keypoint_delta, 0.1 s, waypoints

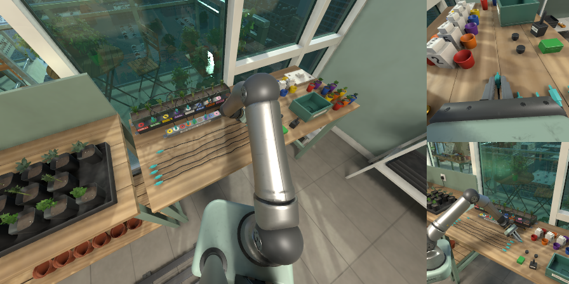R 237 647 629, 74 57 35, 42 0 -91, 13. Base. Head 11 56. Camera 667, 0 83 56, 100 0 0

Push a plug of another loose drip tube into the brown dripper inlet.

R509412531491536447473536469 B500500500 E501500
